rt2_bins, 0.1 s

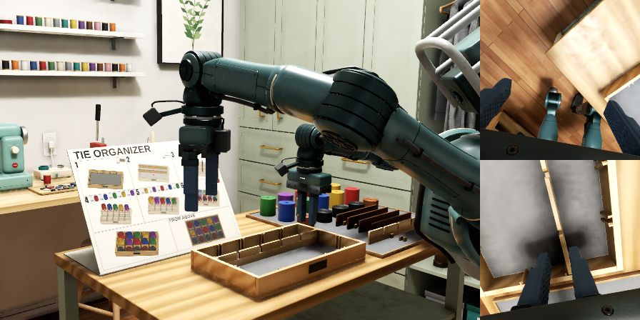R 393 -291 87, 1 0 -100, 81 -59 0, 23. L 533 183 242, 0 0 -100, 0 -100 0, 110. Base. Camera 289 1025 443, 21 -97 -16, -98 -21 2

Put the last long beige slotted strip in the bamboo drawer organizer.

0 117 113 128 128 128 128 202 128 128 128 128 128 128 0 128 128 128
